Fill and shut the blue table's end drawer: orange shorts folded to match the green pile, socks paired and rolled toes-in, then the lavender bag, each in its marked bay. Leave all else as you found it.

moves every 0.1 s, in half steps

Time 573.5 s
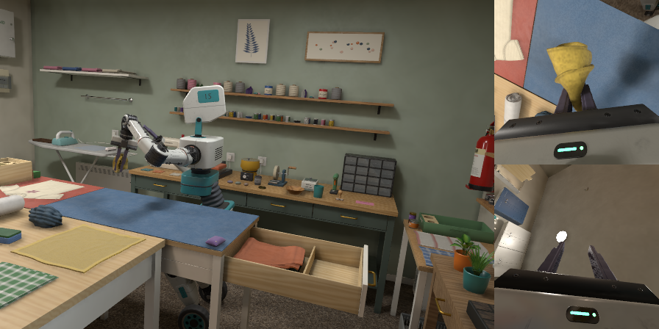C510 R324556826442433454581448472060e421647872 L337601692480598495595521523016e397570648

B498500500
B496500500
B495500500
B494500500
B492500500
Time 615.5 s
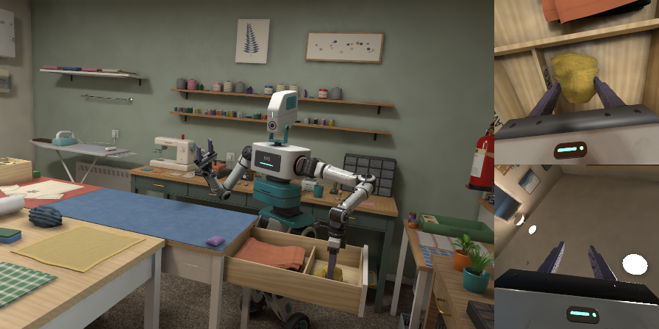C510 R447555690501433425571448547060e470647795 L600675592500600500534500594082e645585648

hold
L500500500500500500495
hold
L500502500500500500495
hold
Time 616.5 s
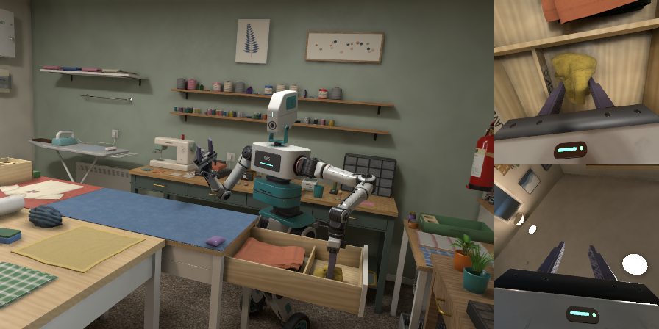C510 R447555690501434425571448547060e470647795 L600675592500600500534500594057e645585648

hold
L500500500500500500495
hold
L500500500500500500496
hold
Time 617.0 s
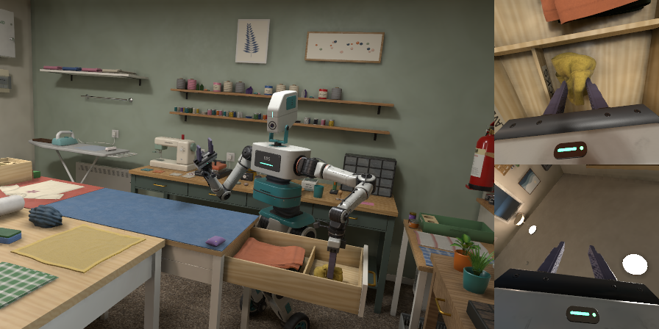C510 R447555690501434425571448547060e470647795 L600675592500600500534500594043e645585648

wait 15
L500500500500500500495
hold
hold
hold
hold
L500500500500500500495
hold
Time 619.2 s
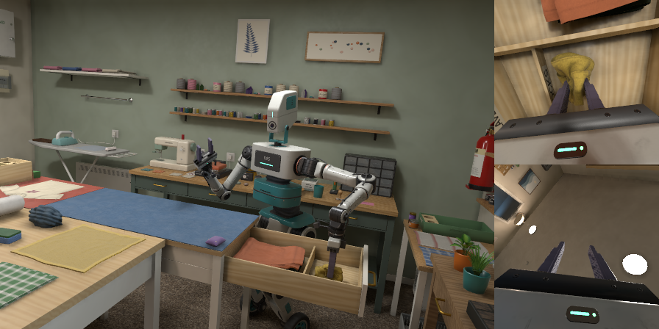C510 R447555690501434425571448547060e470647795 L600675592500600500534500594034e645585648

L500500500500500500495
hold
L500500500500500500495
hold
L500500500500500500495
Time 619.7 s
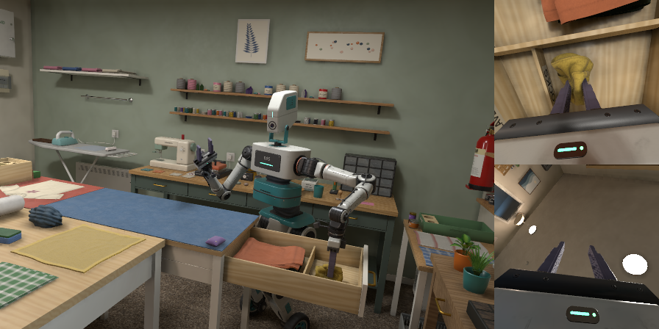C510 R447555690501434425571448547060e470647795 L600675592500600500534500594026e645585648

hold
L500500500500500500497
hold
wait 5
L502496499496500501500
L503490497491500504500
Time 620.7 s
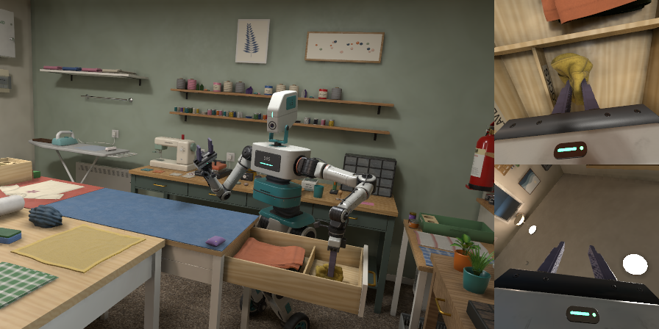C510 R447556690501434425571448547060e470647795 L600675592500600499534501594022e646585649

L501484496486500505500
L501480494482500506500
L504482493480500507500
L504488493477500509500
L501492490473500510500
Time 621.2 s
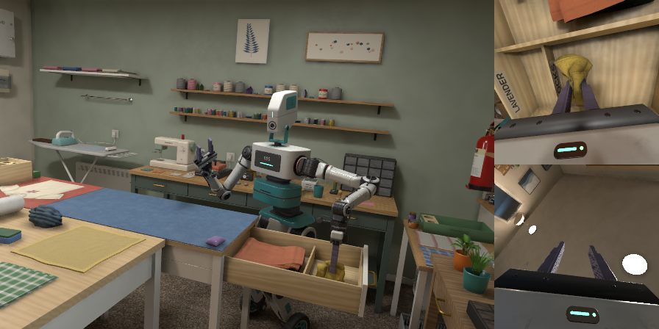C510 R447555690501433425571448547060e470647795 L601670590492597478533523592022e654588659

L501494490473500510500
L500496492475500510500
L501496490473500510500
L501494490473500510500
L500494492475500510500
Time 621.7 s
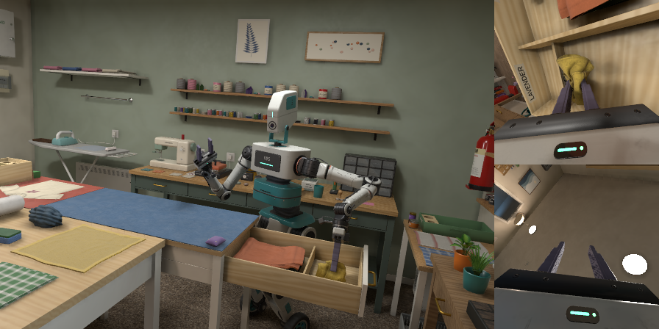C510 R447555690501433425571448547060e470647795 L601669587484587454529549582022e660592672

L498496493477500509500
L497496495482500508500
L499498496486500505500e505522528
L501498496489500503500
hold
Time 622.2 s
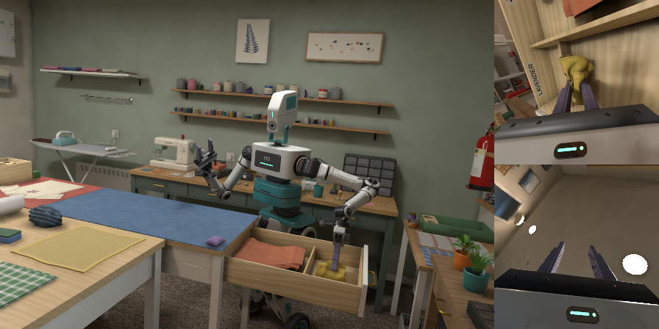C510 R447555690501434425571448547060e470647795 L601668586479579442526562574022e663596680

hold
hold
hold
L500500500
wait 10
L500504500
L500508502
L500512502
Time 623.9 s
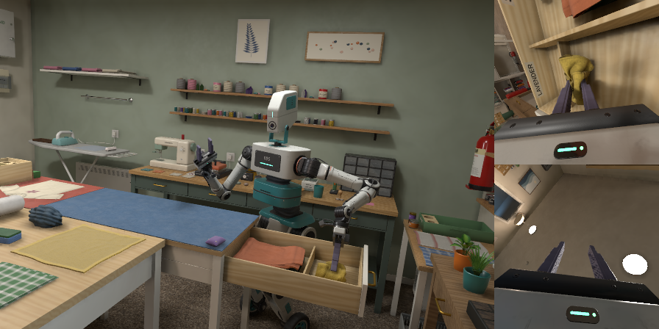C510 R447555690501434425571448547060e470647795 L601669586479579442526561574022e662596680

L500514502
L500516502
L501520504
L502520507
L503518511
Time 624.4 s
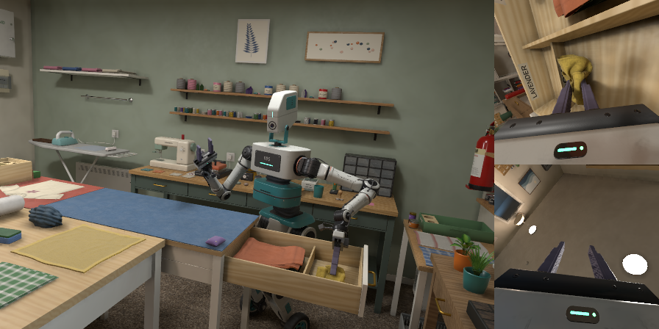C510 R447555690501434425571448547060e470647795 L601674587479579442526561574022e662598680

L504516516
L506514518502500499500
L506512516
L505510514504500499500
L505506512504500499500
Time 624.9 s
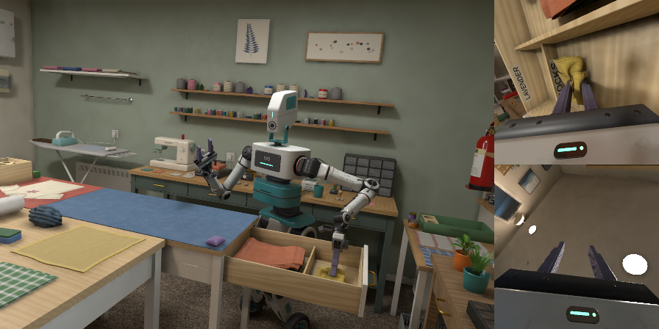C510 R447555690501433425571448547060e470647795 L602677592480580444527560575022e663598683

L504504509
L502504507e500504506
Le499506504
hold
hold
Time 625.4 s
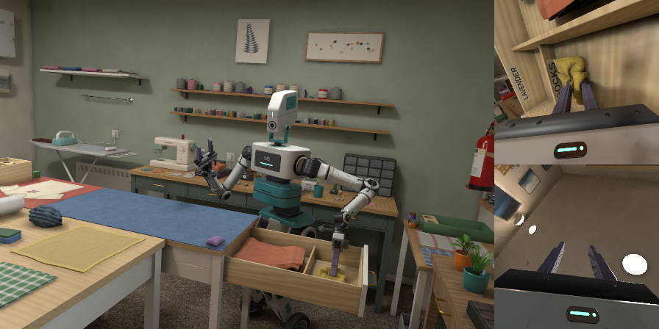C510 R447555690501433425571448547060e470647795 L603678593480580444527559576022e663598684

L502502499502500499508
L502502499502500499518
L500500498502500499500
L499498496502500499530
L496496491
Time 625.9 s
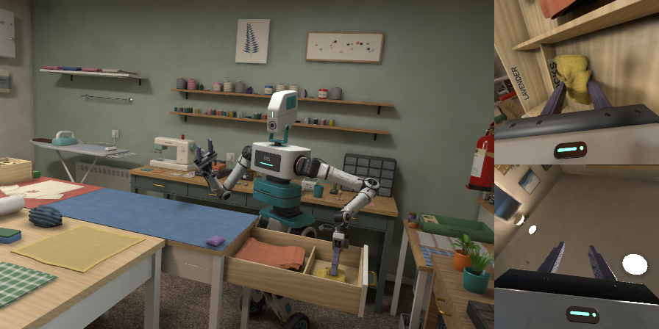C510 R447555690501433425571448547060e470647795 L603677592481581445527558577051e663597682

L497500495504500499512
L496496491504500499500
L497500495507500498514
L498496493
L499498498504500499509
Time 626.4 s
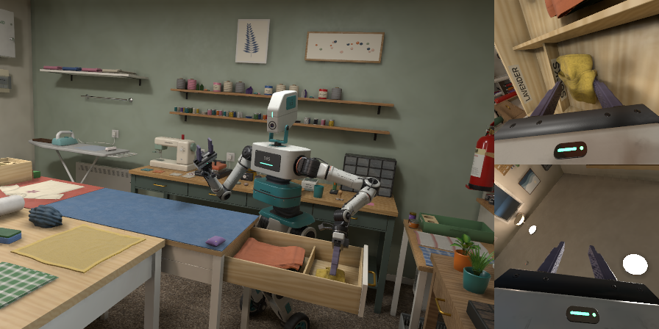C510 R447556690501434425571448547060e470647795 L602675589481583448528555578082e662595678

L499496498504500499500
L500496500507500498504
L501494502507500498500
L503496505507500498500
L504498509507500498500
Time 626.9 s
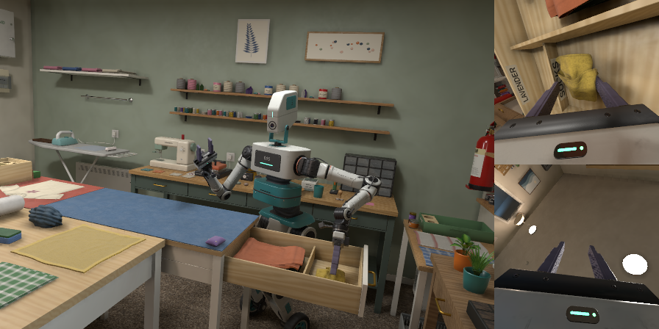C510 R447555690501433425571448547060e470647795 L602674590484587454529549582087e661593675

L503500513509500496500
L504502517509500496500e500502500
L506502518507500498500e501502504
L506502516507500498500e503498505
L505502512e501496502
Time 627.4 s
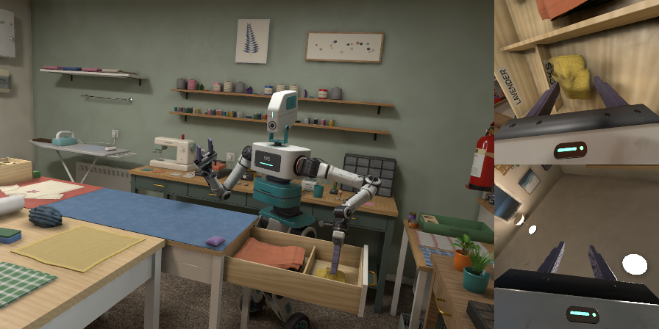C510 R447555690501433425571448547060e470647795 L604675595486591460531542585087e662592675

L502500507502500500500
L501500502
hold
hold
L501484504502500499500
L504468509502498499500
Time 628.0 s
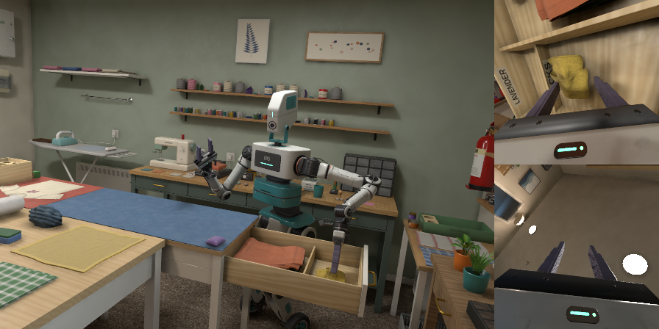C510 R447556690501434425571448547060e471647795 L604673596486591461531541586087e662591676

L507454514504496499500
L507442514506494500500e505498514
L501436511506490500500e502502507
L493434504507482504500e498500493
L480436499508474508500e493496478
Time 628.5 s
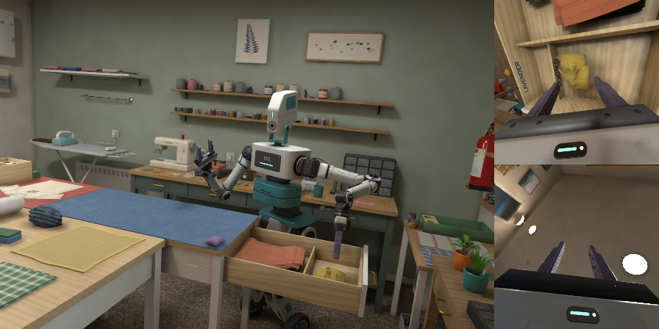C510 R447555690501433425571448547060e470647795 L605657599489593465522537590087e663590678

L466440496506472508500e486500464
L454444495506472508500
L447446491506470510500
L439450489508470510500
L433454489508470510500
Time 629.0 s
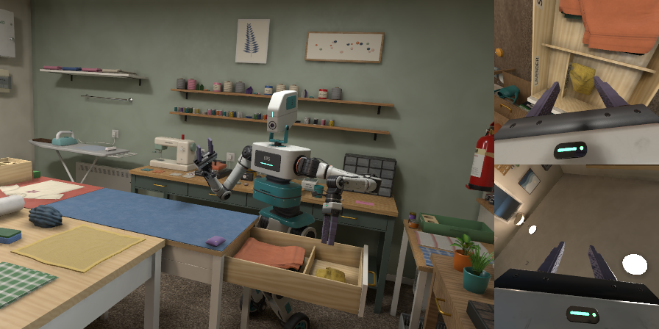C510 R447555690501433425571448547060e471647795 L592641597490594468493531595087e657588664

L429460488506470510500
L427464488506472510500
L426470490506472510500
L428476490506472510500
L426480492504472509500
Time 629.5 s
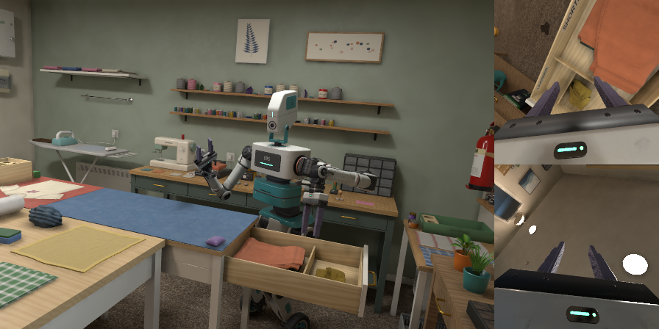C510 R447556690501434425571448547060e471647795 L573633594490595471467524591087e644582647

L422482491502474509500
L418482490502476509500
L414482491502476509500
L409484492502474509500
L407486491502474509500e421472462
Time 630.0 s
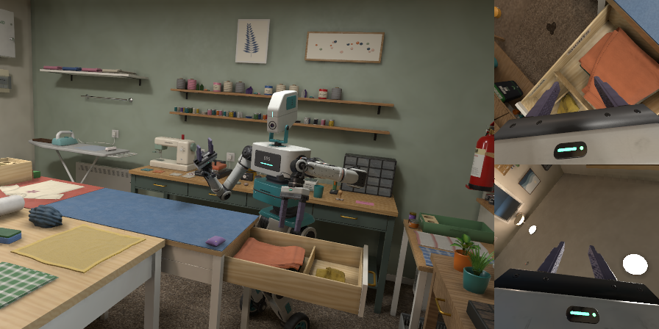C510 R447555690501434425571448547060e471647795 L548627592490595471441517579087e625575633

L405488493502476509500e418470467
L403486492502476509500
L401490492502476509500
L402492490502476509500
L405494491502476509500
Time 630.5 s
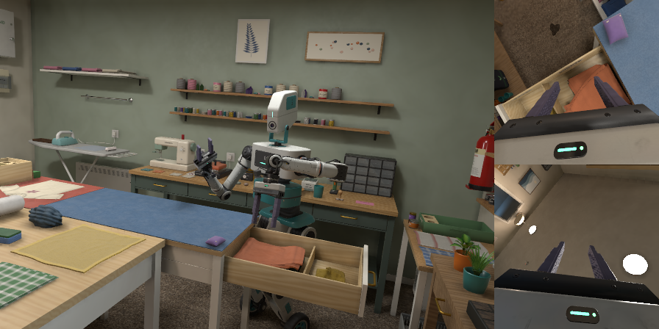C510 R447555690501434425571448547060e470647795 L520624589490595472423510562087e600569626

L405496493502476509500
L407500493500482506500e411490502
L409504492499488504500e411492509
L410508490499490504500e408498514
L412514490499492504500e406502520
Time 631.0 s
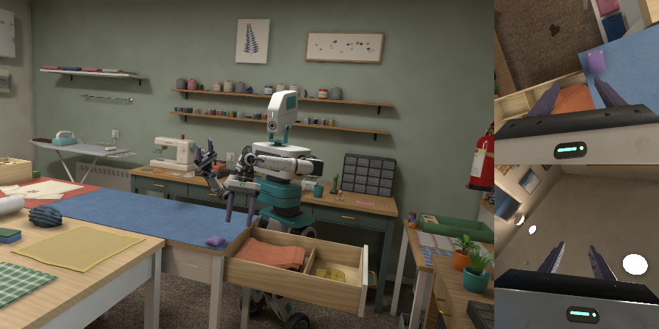C510 R447555690501434425571448547060e470647795 L494624587490595472413505549087e573567627

L423516493499494504500
L435514494500496502500
L452512494500498502500
L466510496500498502500
L482504498
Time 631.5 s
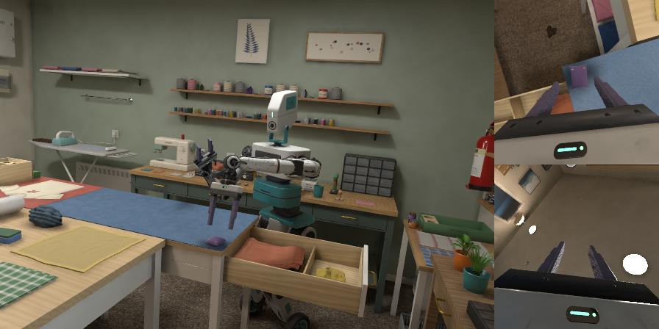C510 R447555690501434425571448547060e470647795 L478628586490595472411504545087e555569634

hold
hold
L500500498
hold
hold
L498506500
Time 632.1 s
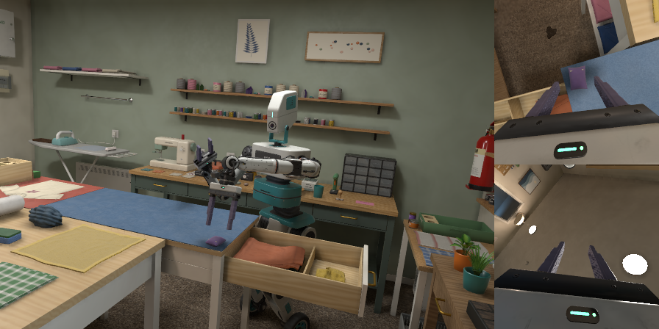C510 R447556690501434425571448547060e470647795 L477628586489595471411503545087e554569634

L499512498498500500497
L497518495
L495522495500502500500
L493528494500502500500
L493532494498502500494
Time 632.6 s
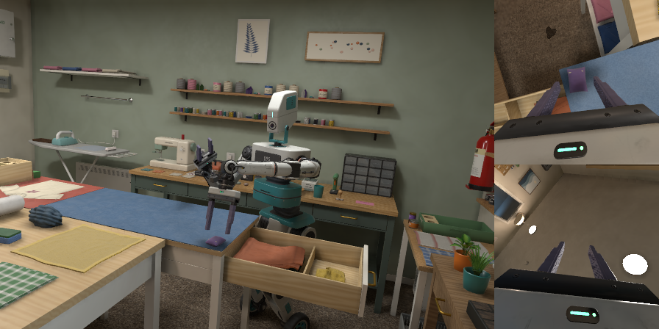C510 R447555690501434425571448547060e470647795 L476634585489595471411504545084e552572635

L495532495
L498532493500500500497
L498528493
L497524495
L499520496
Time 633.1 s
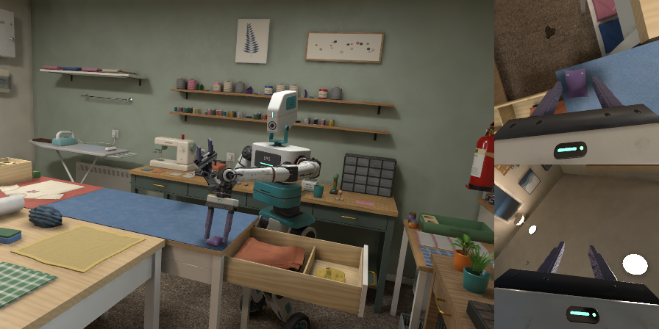C510 R447555690501434425571448547060e470647795 L475642583490595471411504546075e550577635

L499514498
hold
L500502500
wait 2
L500500500500500500497
hold
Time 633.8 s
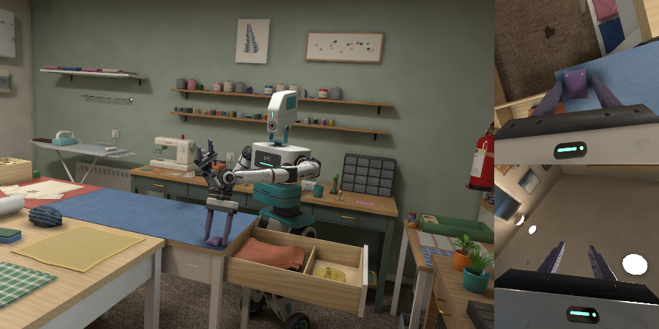C510 R447555690501434425571448547060e470647795 L475644583489595471411504546075e550578635

hold
L500500500500500500497
hold
L500500500500500500497
hold
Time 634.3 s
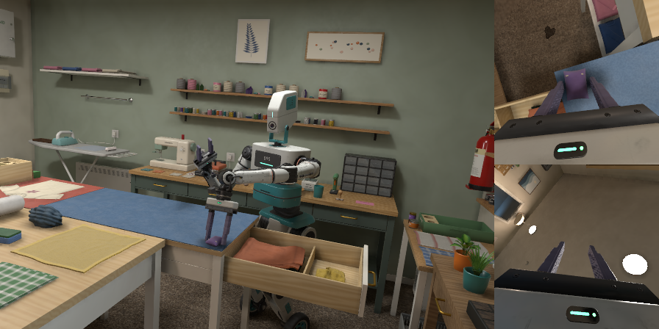C510 R447555690501434425571448547060e470647795 L475644583489595470411504546066e550578635

L500500500500500500497
hold
L500500500500500500497
hold
L500500500500500500497
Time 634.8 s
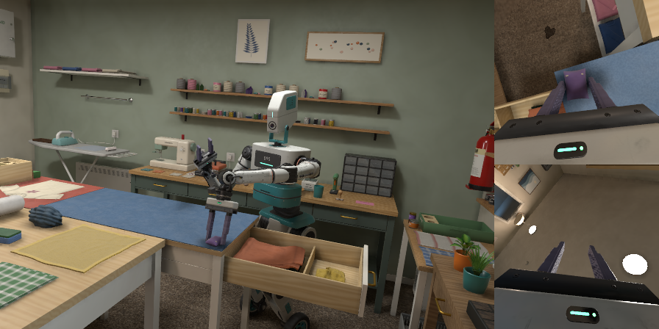C510 R447555690501433425571448547060e470647795 L475644583490595470411504546057e550578635

hold
L500500500500500500497
hold
L500500500500500500497
hold
L500500500500500500497
L500500500500500500497
L500500500500500500497
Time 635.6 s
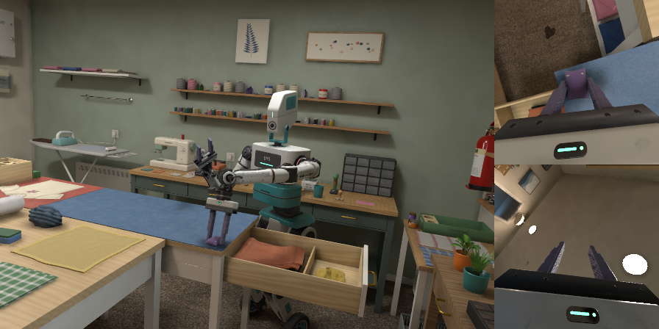C510 R447555690501434425571448547060e470647795 L475644583490595470411504546052e550578635

L500500500500500500497
L500500500500500500497
L500500500500500500497
L500500500500500500497
L500500500500500500497
L500500500500500500497
L500500500500500500497
L500500500500500500497
L500500500500500500497
L500500500500500500497
L500500500500500500497
L500498500500500500497
L501486502500500500497
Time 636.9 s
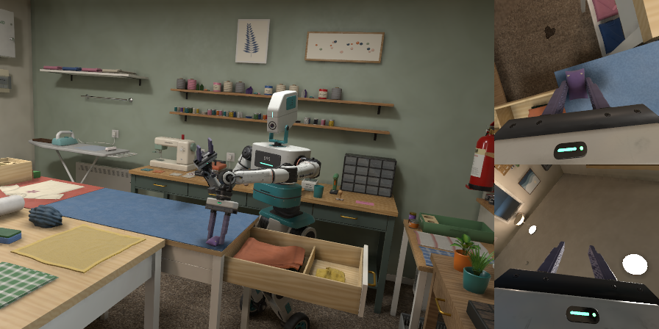C510 R447555690501434425571448547060e470647795 L475644583490595470411504546046e550578635

L505472505500500500497
L508464510500500500497
L515464512502498500497e523474489
L540470514502498500497
L563474514502498500497
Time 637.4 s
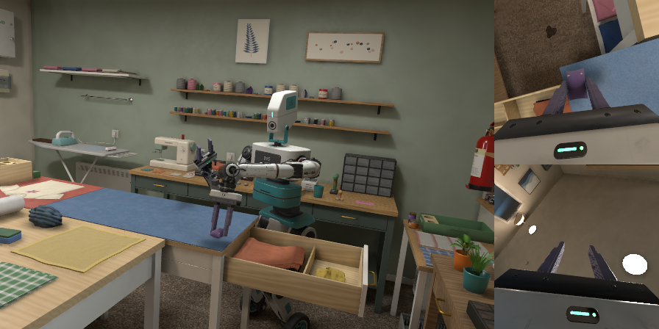C510 R447556690501433425571448547060e470647795 L480635586489595471411504545045e558572632

L582482508502496500497
L592488505500496500497
L591494500500498500497
L586498495502498500497e585496489
L581502490502496500497
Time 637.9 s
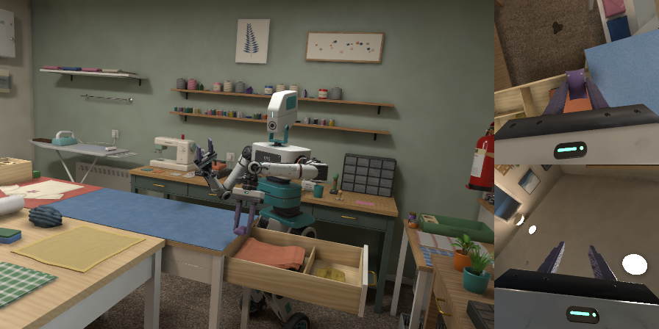C510 R447555690501433425571448547060e470647795 L504632586489595470410503543045e584571625

L578506487502496500497
L579508483502498500497
L579510481502498500497
L579512481500496500500
L578514478500496498497
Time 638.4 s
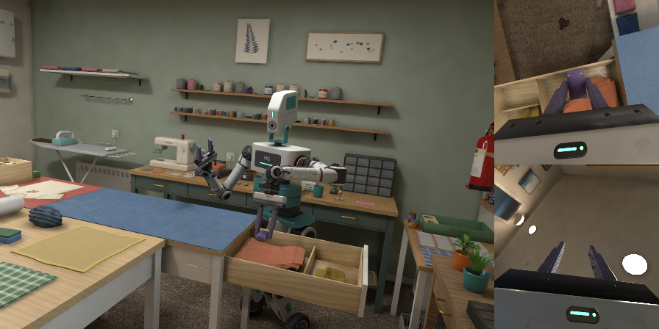C510 R447556690501434425571448547060e470647795 L526635581489595471408502540045e604573626

L578516476
L578518476502498500497
L578520476501496502500
L578522476500496500497
L576522476
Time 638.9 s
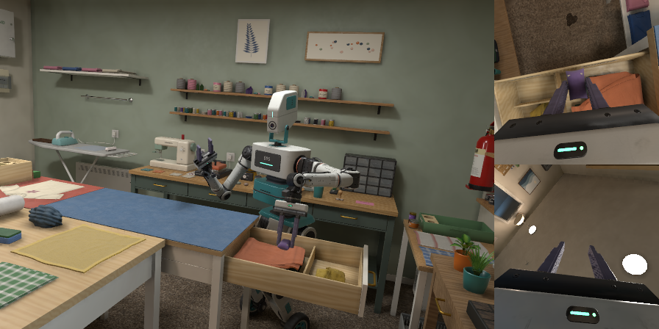C510 R447555690501434425571448547060e470647795 L548640575489595471407501537044e620577631

L574522475500496500500
L572522475500496500497
L574522477500498500500
L574526477500498500500
L576530476500498500500
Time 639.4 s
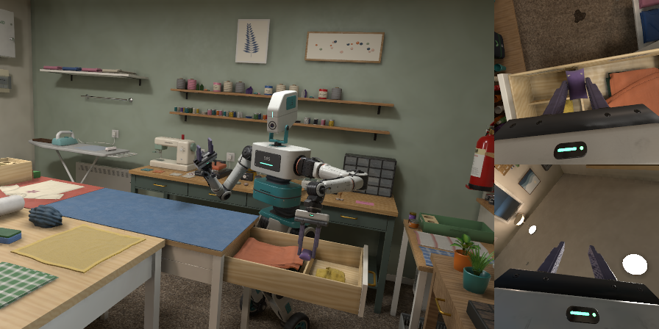C510 R447555690501434425571448547060e470647795 L568646568490595471406501535044e632580637

L576536476
L574538475500498500497
L566544477
L556548481
L543546486
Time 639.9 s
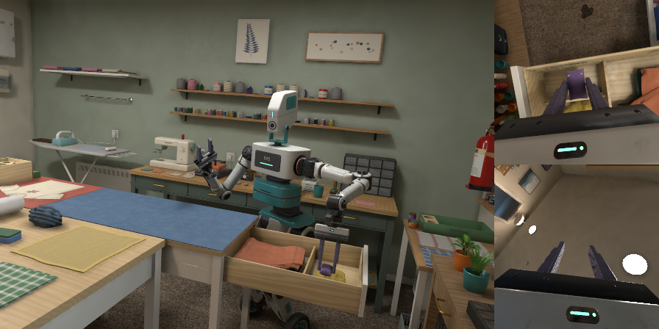C510 R447556690501434425571448547060e470647795 L587658561490595471406500534044e638581641

L527542490
L514538495
L507530498
L504516499
hold
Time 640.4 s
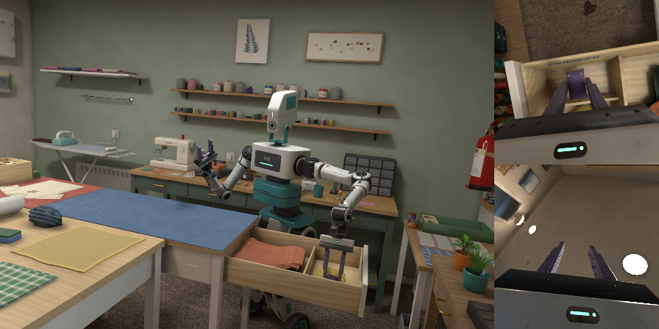C510 R447556690501434425571448547060e470647795 L592667560490595471406500534044e637581640

hold
L496486501500498502500
L491472502
L484460506
L475452508
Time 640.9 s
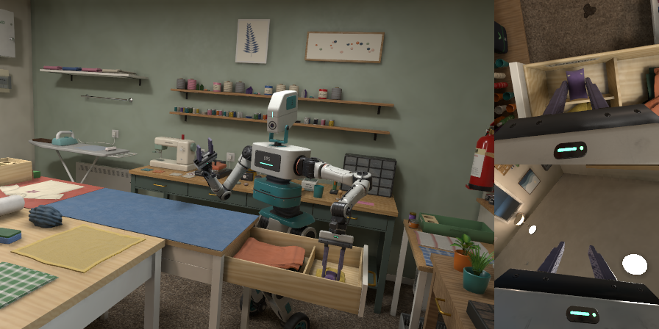C510 R447555690501433425571448547060e470647794 L590662560489595471406500533044e638581641

L462452513
L448452518
L435456521
L428460525
L423466526
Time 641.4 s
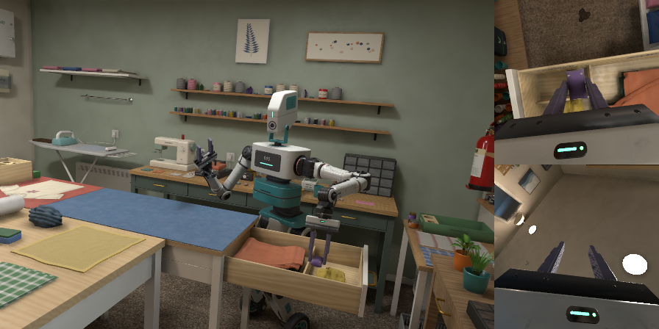C510 R447555690501433425571448547060e470647794 L577650565489595470406500533044e635580639

L419470527
L418474529
L421476527
L423480526
L423482528e454490478
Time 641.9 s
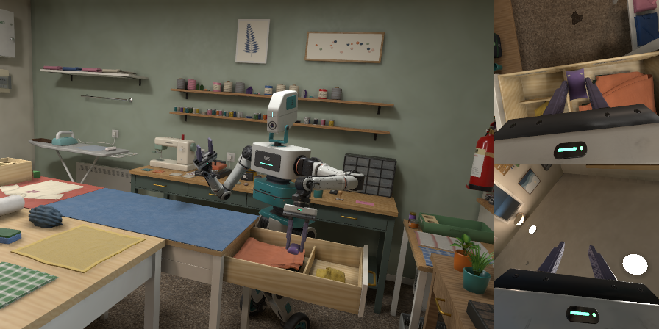C510 R447555690501433425571448547060e470647794 L553642574490595471406500533044e624580632

Re500500500 L423484528e452488480
L423484528e446492478
L421484527e447492482
L421486527501500502500
L421488527
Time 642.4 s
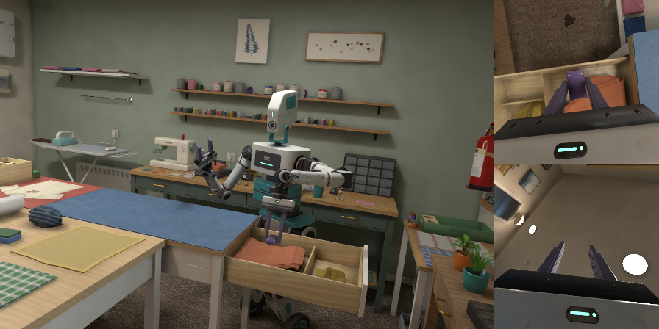C510 R447556690501433425571448547060e471647794 L533638581489595471406500533044e609577627

L420488529
L420490529
L420492529
L421494527
L419496527e423488501
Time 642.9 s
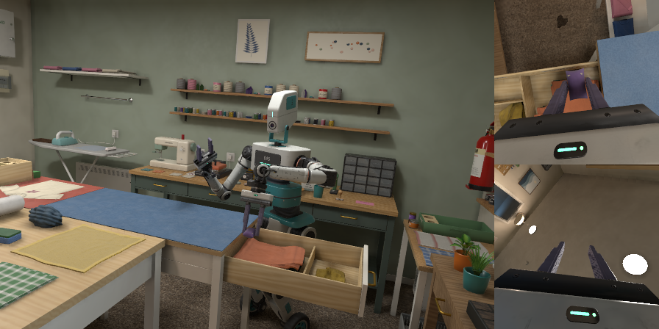C510 R447555690501433425571448547060e471647794 L508635590489595471406499533044e589576624

L416500530
L413502534
L416508532
L423514528
L446522517
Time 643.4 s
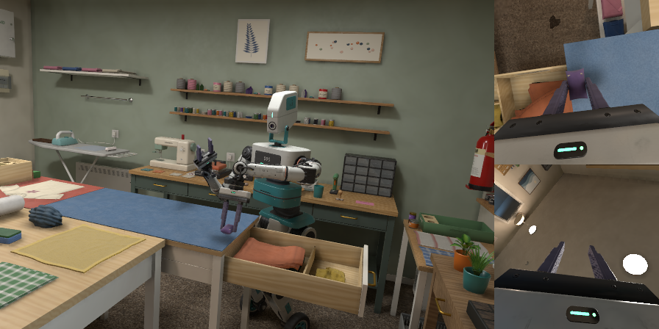C510 R447555690501433425571448547060e470647795 L485636599489595472406499533044e567575628

L469530507
L487534501
L498530501
L500516500
hold
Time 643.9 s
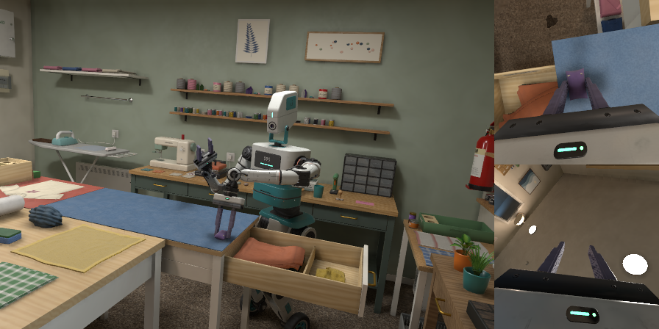C510 R447556690501434425571448547060e470647795 L481644600489595471406499533044e563579629

L500500500
hold
L500500500498500500525
hold
hold
hold
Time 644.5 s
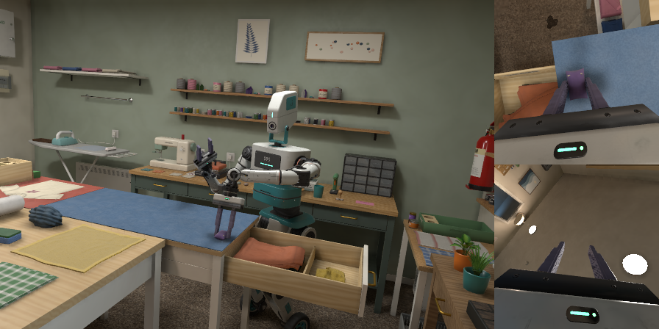C510 R447556690501434425571448547060e470647795 L481644600489595471406499533044e563579629

hold
hold
hold
hold
hold
hold
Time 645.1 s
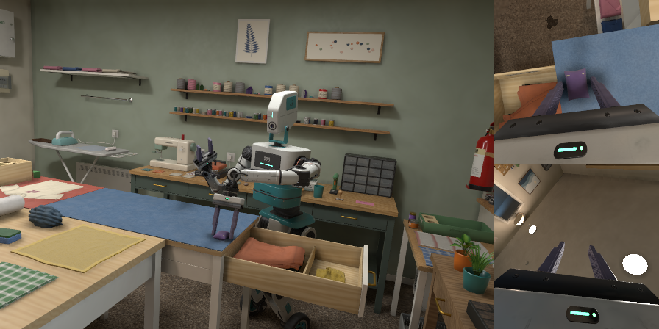C510 R447555690501433425571448547060e470647795 L481644600489595471406499533069e563579629

L501486502
L505468505502502499500
L506458508e506472500
L510458509500502498500e504470499
L527462509500512494500e524484494
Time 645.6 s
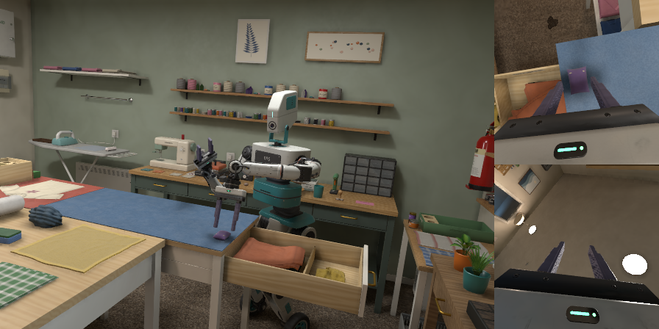C510 R447556690501433425571448547060e470647795 L483634602490595471407501536069e564574629

L546468507502522492500e544486488
L568476501502526490500e566488486
L585480497502526490473
L592486494502526490500
L595492491502526490500
